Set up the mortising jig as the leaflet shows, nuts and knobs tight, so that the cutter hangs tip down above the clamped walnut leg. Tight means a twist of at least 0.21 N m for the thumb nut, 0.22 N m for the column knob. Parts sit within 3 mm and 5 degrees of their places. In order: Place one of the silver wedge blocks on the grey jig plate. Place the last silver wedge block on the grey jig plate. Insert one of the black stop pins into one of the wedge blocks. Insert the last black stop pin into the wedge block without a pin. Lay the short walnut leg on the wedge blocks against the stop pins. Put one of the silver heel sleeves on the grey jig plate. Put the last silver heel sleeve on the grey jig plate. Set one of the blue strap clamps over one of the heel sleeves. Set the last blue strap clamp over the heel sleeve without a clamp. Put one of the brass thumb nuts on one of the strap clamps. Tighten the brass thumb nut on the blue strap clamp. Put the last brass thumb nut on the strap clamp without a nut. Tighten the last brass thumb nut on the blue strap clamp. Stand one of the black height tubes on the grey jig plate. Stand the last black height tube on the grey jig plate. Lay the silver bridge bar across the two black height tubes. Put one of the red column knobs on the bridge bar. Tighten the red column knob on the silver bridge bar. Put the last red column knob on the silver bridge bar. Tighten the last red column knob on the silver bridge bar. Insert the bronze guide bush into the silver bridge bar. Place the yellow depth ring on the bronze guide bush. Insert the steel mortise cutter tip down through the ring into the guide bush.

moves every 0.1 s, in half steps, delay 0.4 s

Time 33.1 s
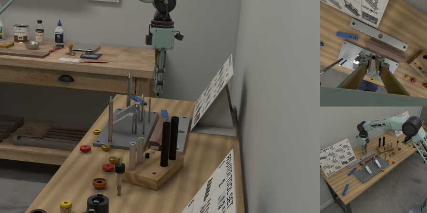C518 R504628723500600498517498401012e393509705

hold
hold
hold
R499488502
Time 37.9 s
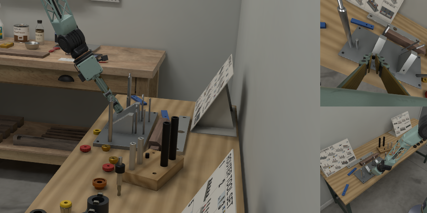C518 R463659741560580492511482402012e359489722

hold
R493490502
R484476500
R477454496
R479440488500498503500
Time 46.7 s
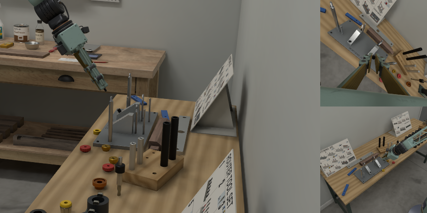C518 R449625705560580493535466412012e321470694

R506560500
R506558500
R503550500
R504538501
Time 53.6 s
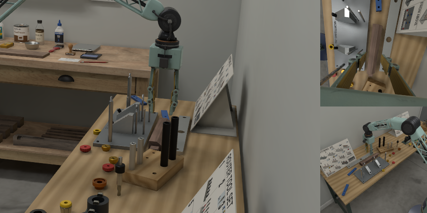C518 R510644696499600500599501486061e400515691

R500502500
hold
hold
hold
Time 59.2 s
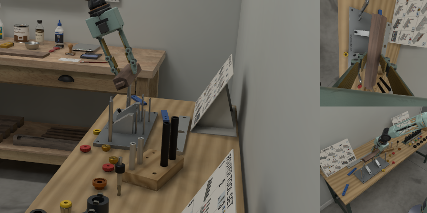C518 R469612716546589494588454489049e337475698

R478536513500498494500
R484542510501498496500
R488546508501500496500
R495552506500500497500
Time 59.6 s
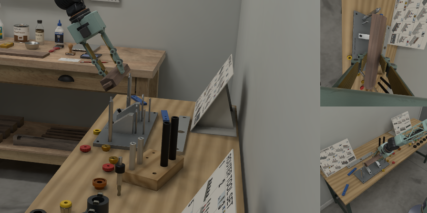C518 R459616721556583493582444489049e325472699

R500560503
R504566501
R506558500
R504544498
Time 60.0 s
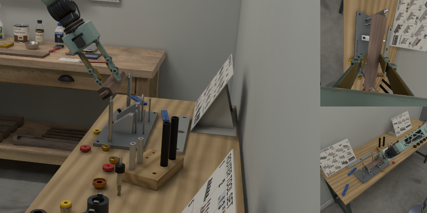C518 R456626724559580493580441490049e328473701

R507530498
R511520499
R508514499
R507508498
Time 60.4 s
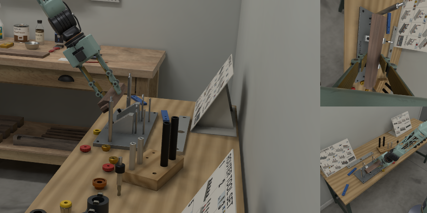C518 R457640724559580493580441490049e339477706

R503500500
R500498500
hold
R500498500500500497500
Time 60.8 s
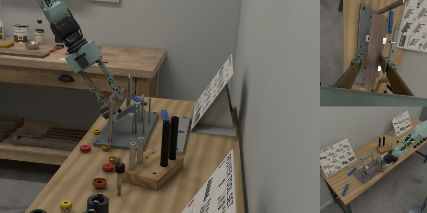C518 R459645724559581493580441490049e345479707

hold
hold
R507504498
R514512496
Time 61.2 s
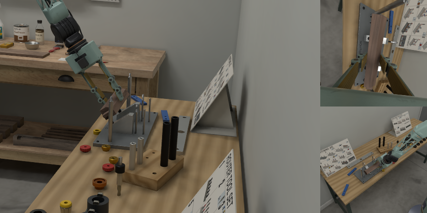C518 R459645723559580493580441490049e346480707

R519520496
R518520497
R514518499
R508514499
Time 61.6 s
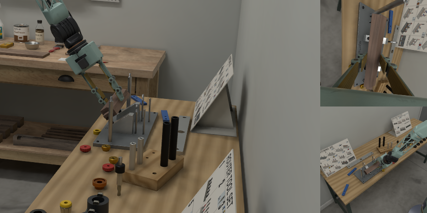C518 R460646723560580493579440490049e346480708

R504508501
R499504502
R499502502500500500500
hold
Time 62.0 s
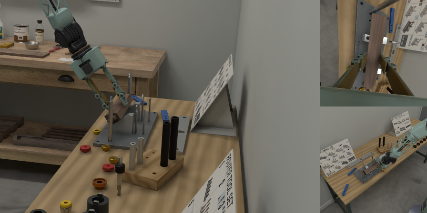C518 R464650723560580493579440490049e353483709

hold
hold
hold
R500502500500500500515
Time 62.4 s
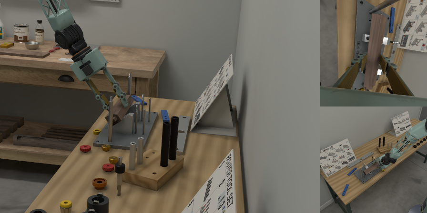C518 R464651723560580493579440490049e354484709

R500502500500500500513
hold
R500502500
hold
hold
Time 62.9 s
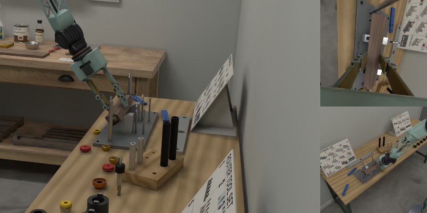C518 R464651723560580493579440490049e354484709

R497498500
R492488501
R483478501
R479472503
R479470503
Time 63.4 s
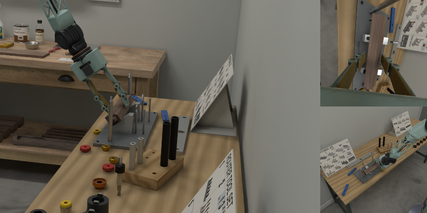C518 R464652723560580493579440490062e354484709

R487470502
R492464501
R494448500
R492428501
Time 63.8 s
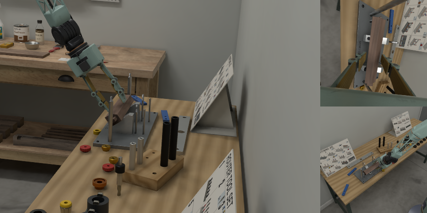C518 R460647723560580493579440490062e349481708

R493424499
R493428499500502503500
R494430492
R497434482502502504500
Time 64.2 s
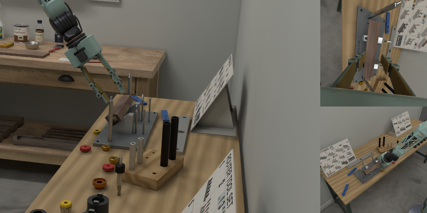C518 R458636724560580493579440490062e340477706

R502438473505504504500
R505448460506508505500
R511462441506510508500
R515474429508512509474
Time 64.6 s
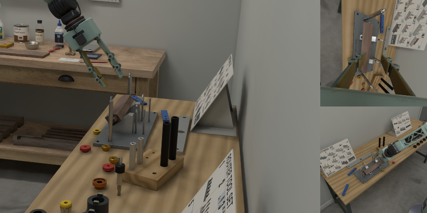C518 R457620722559580493580441489062e327472701

R521488413510516513500
R526500394511518515500
R532514381513520516500
R533516377510524516500
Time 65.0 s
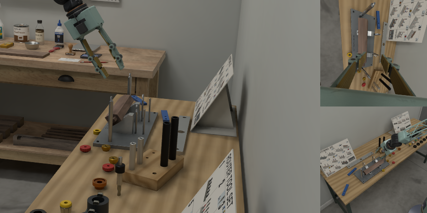C518 R458610712554584494582446481062e319470695

R532516378507524516500
R531518380507524516500
R531518377507524516500
R531518380504524517500
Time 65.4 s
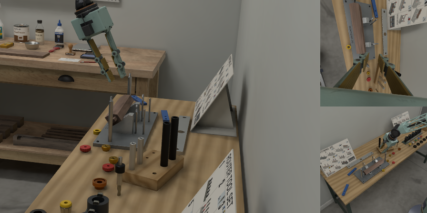C518 R464610688543590497584459465036e326471688

R531518380504524517500
R532518378504524517500
R532518378501526517500
R531518380501526517500
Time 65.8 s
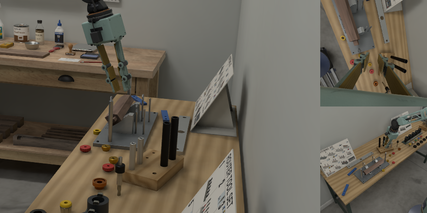C518 R471613662530596499581474448036e341476679

R531518380501524517500
R531520380499524517500
R528524395497522516500
R524530413497518513500
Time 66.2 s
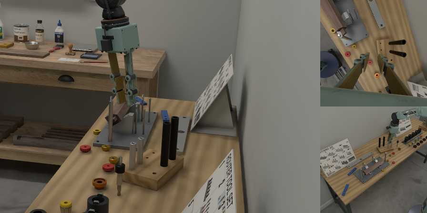C518 R478617636516599500573488433036e358485666

R516542440496512507500
R509556471496506505500
R503550490
R503536500
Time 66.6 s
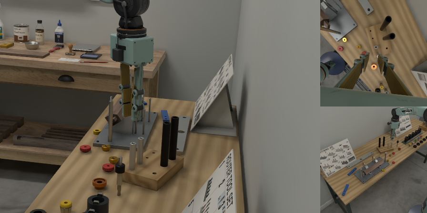C518 R484621611503600501562499421036e375498651

R499514502
hold
R500502500
hold
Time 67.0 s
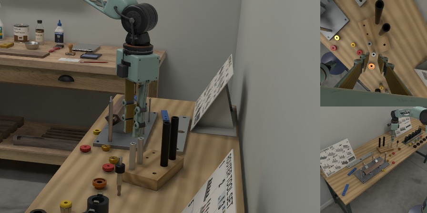C518 R486631605499600501559502419036e383507645

hold
R500504500
R500514500
R502530501
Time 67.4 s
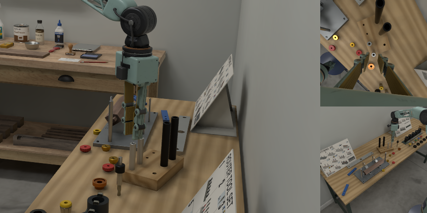C518 R486632605500600500559500419036e384507646

R502544501
R500548500
R500544500
R500532500
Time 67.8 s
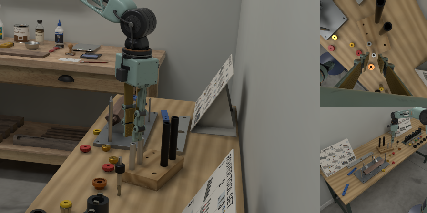C518 R486635605500600500559500419036e384507646

R500520500
R499508502
hold
R500500500
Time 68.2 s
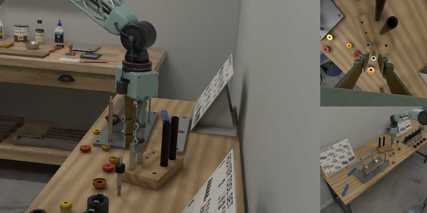C518 R486644605499600500559500419036e387510645

R500500497500500500464
hold
R500500500
hold
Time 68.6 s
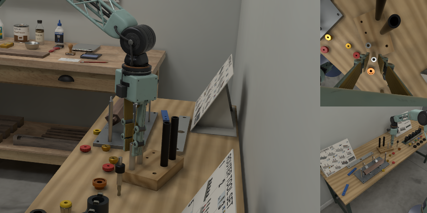C518 R486646605500600500559500419036e388510644

hold
hold
hold
hold
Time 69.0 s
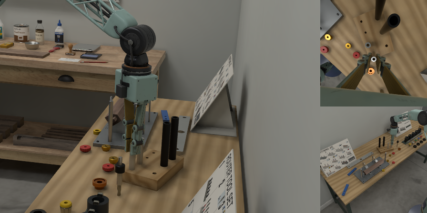C518 R486646605500600500559500419019e388510644

R499488502
R500474500
R500456500
R500448500
R500436503500502500500
R502428510
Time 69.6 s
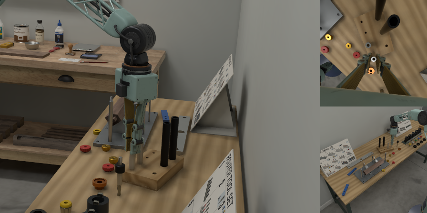C518 R486645605500600500559500419019e387510645

R501420533500506500500
R504422558500510500500
R505442588500514503500
R507468610500518503500
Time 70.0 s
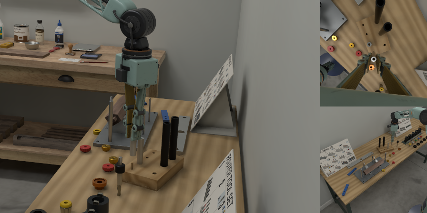C518 R486632606500600500558500418019e384506646

R510488621502520501500
R509494623502520501500
R509498623503520500500
R508498624504520501500
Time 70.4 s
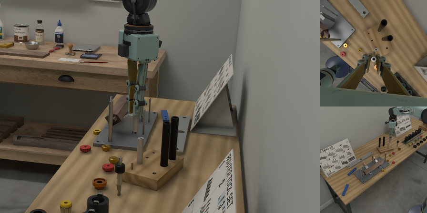C518 R487618621501600499550499414019e379500654

R508496624504520501500
R511498624503520500500
R509498623503520500500
R509498623503518500500
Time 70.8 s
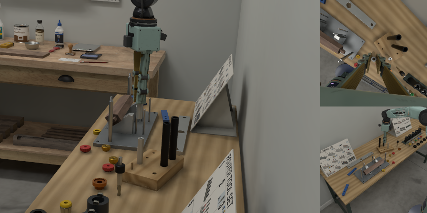C518 R489616648500600498536498407019e378497667

R508498614503518500500
R507498603503518500500
R506502583506514500500
R504508564506510500500
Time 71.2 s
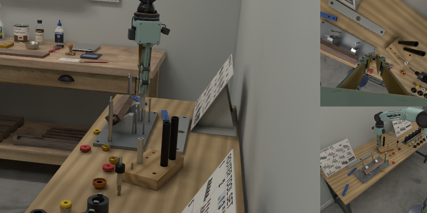C518 R491616675500600498521498402019e378496680

R502520535
R501532514
R503528500
R501516498
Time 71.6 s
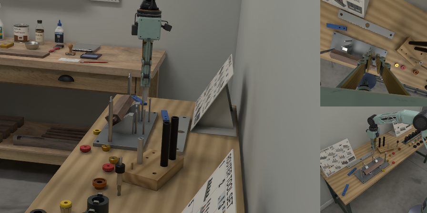C518 R492616696500600498509498400019e379497691

hold
hold
hold
R500510500
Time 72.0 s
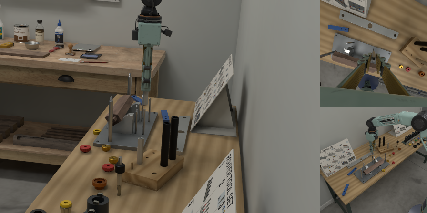C518 R493621699500600499508499400019e381498692

R498520499
R500524500498500499500
R500520500
R500516500
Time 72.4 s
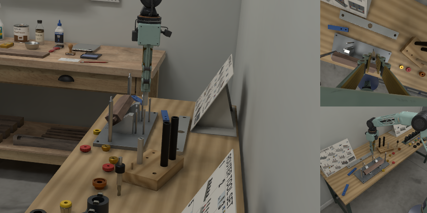C518 R492622699500600499508499400019e381498692

R500512500
R500506500
hold
hold
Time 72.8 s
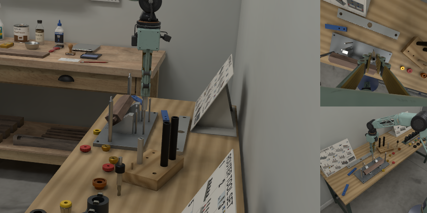C518 R492627699500600499508499400019e382499693

R498508499
R498522499
R500544500
R502562501
R501572498
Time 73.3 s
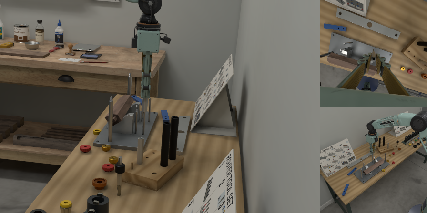C518 R492628699501600499508499400019e382500693

R500570500
R500556500
R500542500
R500528500
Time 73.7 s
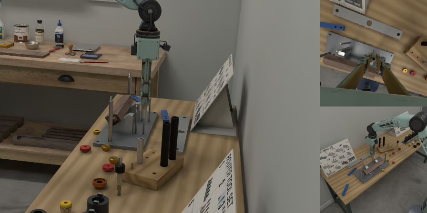C518 R492635699500600499508499400019e386502693

R500518500
hold
hold
R500502500500500500515
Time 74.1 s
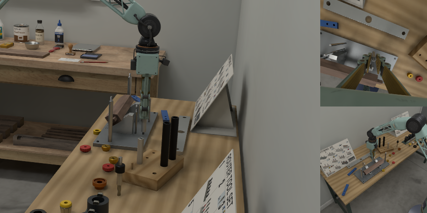C518 R492650699500600499508499400019e390506693

R500502500499500502513
hold
hold
hold
